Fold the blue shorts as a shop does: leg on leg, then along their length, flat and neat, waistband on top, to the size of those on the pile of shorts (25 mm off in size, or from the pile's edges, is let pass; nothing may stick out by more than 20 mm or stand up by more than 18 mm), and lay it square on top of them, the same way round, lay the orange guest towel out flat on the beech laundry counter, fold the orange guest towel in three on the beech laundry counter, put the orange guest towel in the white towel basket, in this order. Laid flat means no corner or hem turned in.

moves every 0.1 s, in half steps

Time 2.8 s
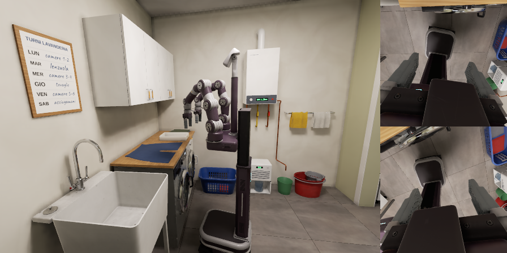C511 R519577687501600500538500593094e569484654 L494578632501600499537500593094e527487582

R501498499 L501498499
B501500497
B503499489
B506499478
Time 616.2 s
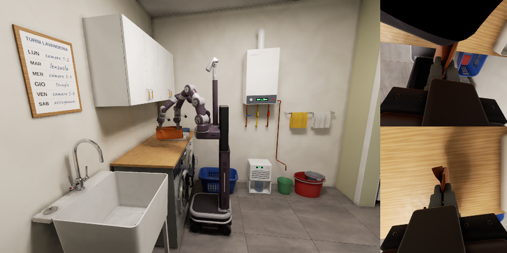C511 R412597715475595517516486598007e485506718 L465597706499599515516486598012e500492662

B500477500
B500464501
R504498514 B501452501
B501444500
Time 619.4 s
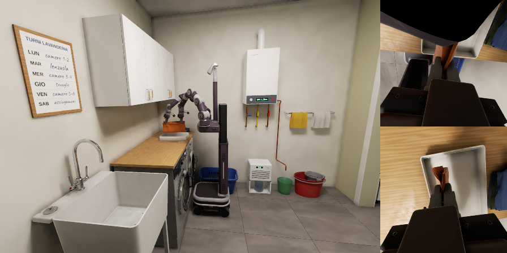C511 R418598802475595518516486598007e493507793 L471598793499599515516486598012e506499740

R497500543 L500500543503500500500
R499500540503502500500 L501500541
R501502538 L501502538503500500500
R502504540504500501500 L504504538503500500500
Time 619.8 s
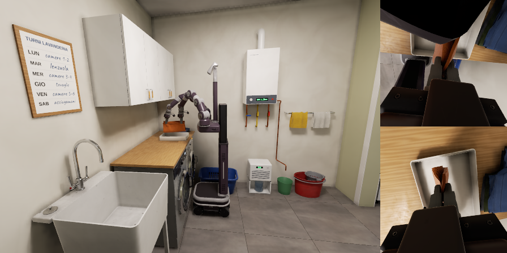C511 R418599811476595519516485597007e492508797 L470599802499599516516485597012e505503745

R502506540 L504506538506500500500
R502508540503500500500 L504508541
R502510540503500500500 L504510541
R501510538504500501500 L504512538503500500500
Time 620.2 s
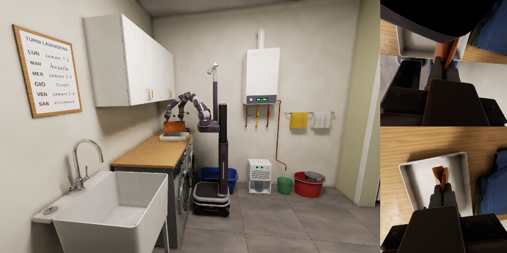C511 R418601820476595521516483597007e491509801 L471601811499598517516483597012e504507751

R502512537504500501500 L505512537504500498500
R503512532 L505512534506500500500
R503514530503500500500 L505514531
R503514527 L506516527
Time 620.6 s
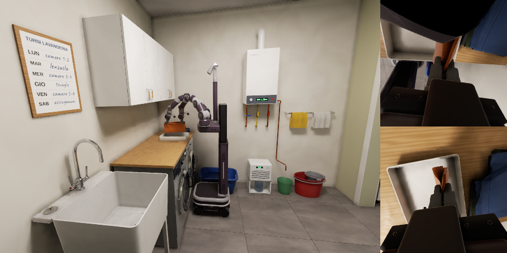C511 R418605827476594522516481597007e490511804 L471604818500598519516481597012e503512755

R504516522504500501500 L506516524504500498500
R504518520504500501500 L505518518
R504522517 L505522515506500500500
R504526517503500500500 L505526515
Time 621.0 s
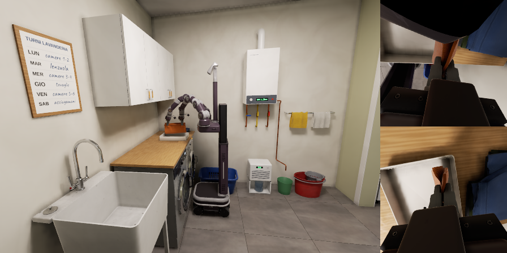C511 R419609831476594524516479597007e489513807 L471609822500598522516479596012e502516759

R505528515504500501500 L505528515
R505530512504500501500 L506532514503500500500
R503532511503500500500 L506532511504500498500
R502532507503500500500 L505532507504500498500
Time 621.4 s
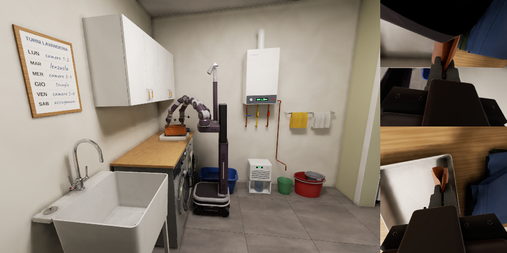C511 R420616834477594526516477596007e486517808 L472616826500597523516477596012e501521762

R502526504503500500500 L503528503
R503514500 L503516500503500500500
R501502499
R501496499501500501500
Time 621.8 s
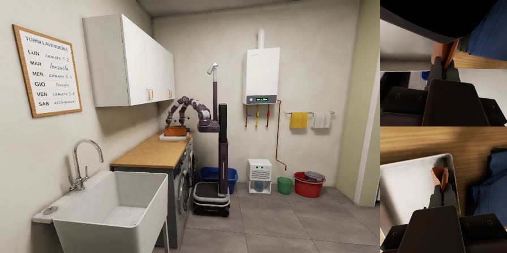C511 R420619835477594527516477596007e485520809 L472619826501597524516476596012e500523763

L503498497
hold
R500498497
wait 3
R500508492 L501508493
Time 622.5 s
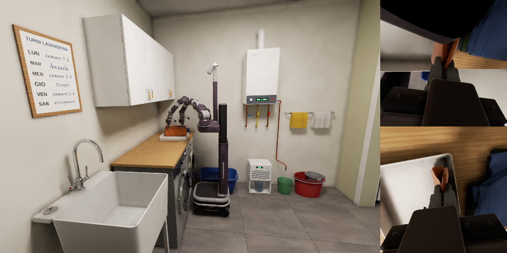C511 R420619835477593527516476596007e485520809 L472619826501597524516476596012e500524763

R496518486 L501518487
R496522483499500501500 L500524482500500500500
R497522479 L499522480499500501500
R497520476499500501500 L499522477
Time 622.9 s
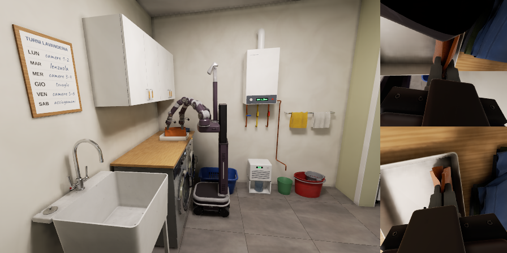C511 R419623833477594526516477596007e483523808 L472623824500597524516477596012e500525763

R499518475499500501500 L501520474497500500500
R497518476 L500518473
R496518475499500501500 L498518472497500500500
R496518472497500503500 L497518470
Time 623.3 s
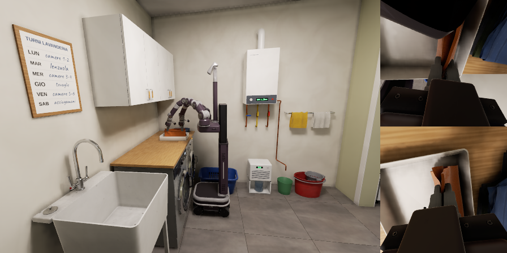C511 R418628827476594525516478596007e481525805 L471628819500598522516479596012e498525762

R495516469 L498518469497500500500
R497516468497500500500 L500516467
R497516465497500500500 L498516466
R495514466 L498516463497500500500
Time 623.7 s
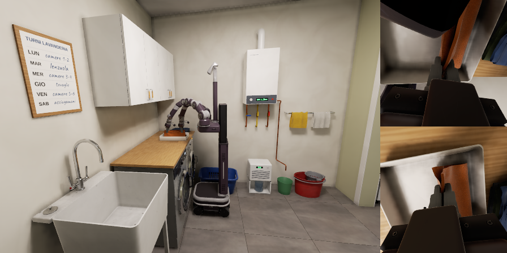C511 R417632821476594523516480597007e480528802 L470632812500598520516480597012e497526760

R494514465497500503500 L495516463
R495516466 L497516465497500500500
R495516469 L497516468497498500500
R497518470497498500500 L498518469
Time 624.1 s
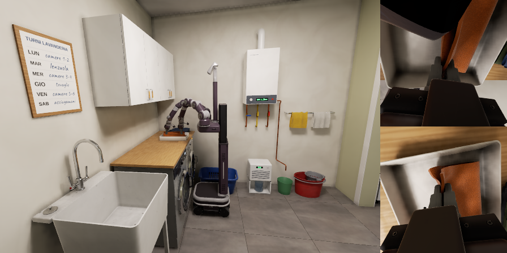C511 R416636814476594522517481597007e479531799 L469636806499598519516482597012e495526759

R497520470 L498522469497500500500
R497522473499500501500 L500524470
R497522473499500501500 L498524472
R497518476 L500520476497500500500
